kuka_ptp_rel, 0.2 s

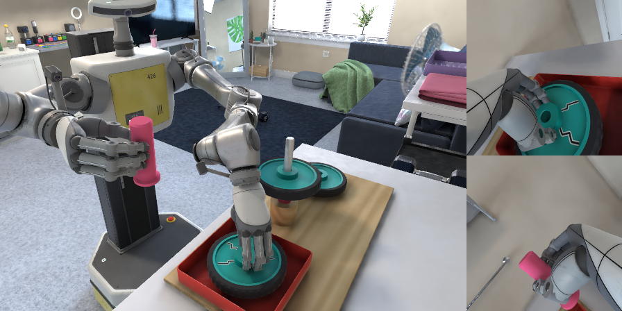R joints 31 80 -2 109 -124 40 -62, 677 -352 356, 68 72 -11, 73 -69 0, 26, tips 15 28 133, 22 71 135, 6 71 135, -11 69 130. L joints 85 6 -64 58 55 -63 38, 769 -198 72, 1 0 -100, -84 54 -1, 44, tips 14 -22 134, 26 -82 135, 6 -83 135, -11 -76 131. Torso joints 597. Base. Camera 1084 -586 580, -59 65 -48, 74 67 0

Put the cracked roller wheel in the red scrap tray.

R: GRIP(11.6)
L: PTP_REL {A1 -0.64, A2 -0.24, A3 -0.25, A4 -0.19, A5 -0.54, A6 0.52, A7 0.07}
L: GRIP(29.2)
